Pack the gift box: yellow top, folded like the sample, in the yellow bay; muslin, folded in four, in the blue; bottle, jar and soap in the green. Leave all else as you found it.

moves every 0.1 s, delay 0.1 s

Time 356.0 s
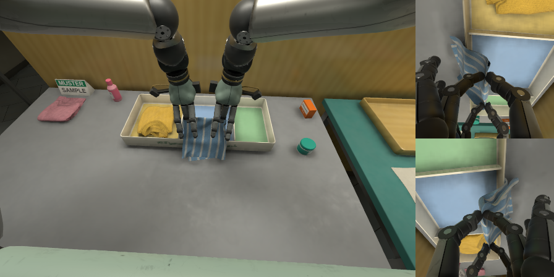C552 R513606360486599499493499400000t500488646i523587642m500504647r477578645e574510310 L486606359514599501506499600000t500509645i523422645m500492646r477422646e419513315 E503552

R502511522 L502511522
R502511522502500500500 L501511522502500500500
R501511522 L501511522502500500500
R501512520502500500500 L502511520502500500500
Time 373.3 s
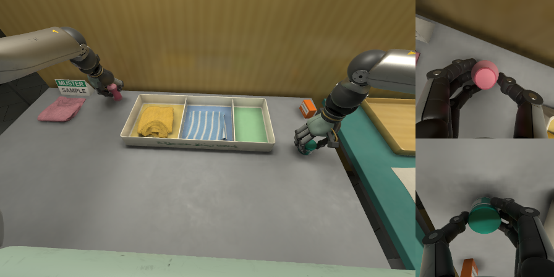C552 R594629345500600500400500507046t500467645i523518647m500531647r477524647e627529285 L392623419490589544597500523036t500527645i523478647m500473646r477490646e397537313 E503552

Li500507498
hold
hold
Lt500491498r500502499
hold
L500500498m500505499
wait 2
R500497499 L499490498
R500496499 L500480497
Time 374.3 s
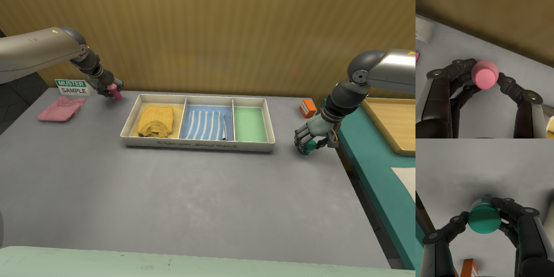C552 R594628345500600500400500507046t500467645i523518647m500531647r477524647e627529285 L391623418490589544597500523035t500526645i523478647m500474646r477491646e397537313 E503552

R500495499 L501473497
R500495498 L502472495
R500495499 L505473494
R500495499 L507475492500501500500
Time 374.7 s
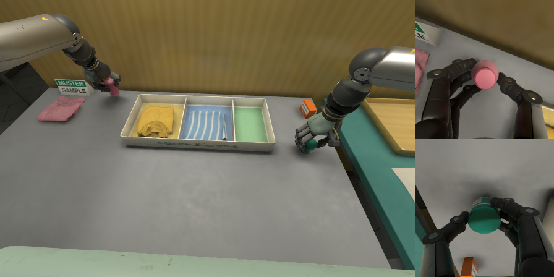C552 R594627345500600500400500507046t500467645i523518647m500531647r477524647e627528284 L392612417490589544597500523035t500526645i523478647m500474646r477491646e396531311 E503552

R500494499 L510475491500502500500
R500494499 L514475489500503500500
R500494499 L519479488500504500500
R500494499 L523483488500504499500
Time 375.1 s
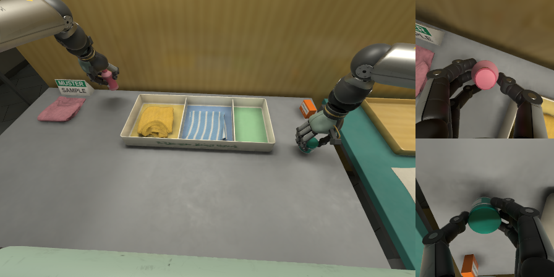C552 R594625345500600500400500507046t500467645i523518647m500531647r477524647e627527284 L397602414491589545598500519035t500526645i523478647m500473646r477491646e393524307 E503552

R500494499 L528489488500504500500
R500493499 L533494489500505500500
R500493499 L536497489500506500500
R500493499 L538497489500506500500
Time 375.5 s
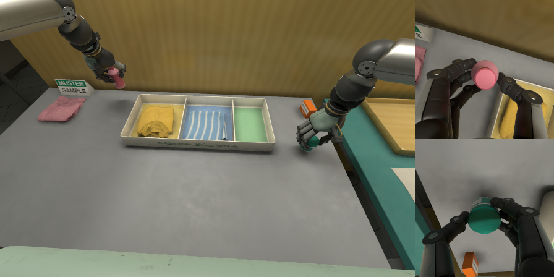C552 R594622345500600500400500507046t500467645i523518647m500531647r477524647e627526283 L410599409494589545599500512035t500526645i523478647m500474646r477491646e392522305 E503552

R500493499e496494502 L541498488499506500500i500507498r500501500
R500492499 L542498488500506499500
R500492499 L544498488500506499500e511494505
R500492499 L544498487500507500500
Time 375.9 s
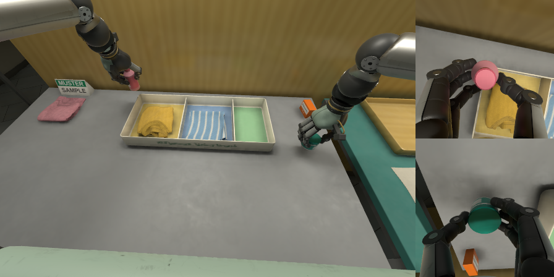C552 R594619345500600500400500507046t500467645i523518647m500531647r477524647e626524283 L428598404499589546600500503035t500526645i523478647m500473646r477491646e395519306 E503552

R500491500 L546497487500507500500
R500491500 L546497487500507500500
R499492499 L547498487500507500500
R499492499 L547498486500507500500
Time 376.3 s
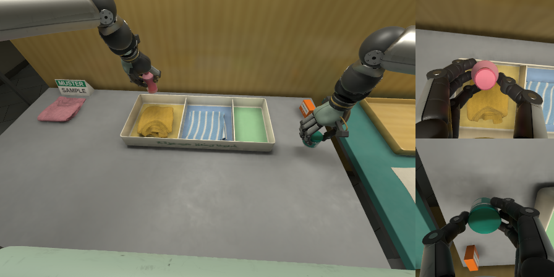C552 R594616346500600500400500507046t500467645i523518647m500531647r477524647e626523283 L448597399503589545600500493035t500526645i523478647m500473646r477491646e401517309 E503552

R499492500 L547497486500507499500
R499492501 L547497487500508499500
R498493501 L547498489500508500500
R498493501 L546499491500507500500r500500501e530496511
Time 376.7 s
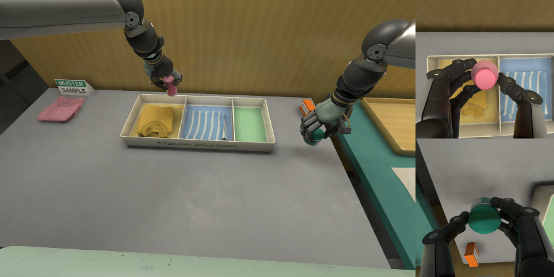C552 R594613346500600500400500507046t500467645i523518647m500531647r477524647e626522283 L469597394509589545598500482035t500526645i523478647m500473646r477491646e410516313 E503552

R498493502 L547499494500507500500
R498493502 L546499496500507500500
R498494502t500510498i500494498r500494498 L544499496500506499500
R497494502500499500500 L543499497500506499500
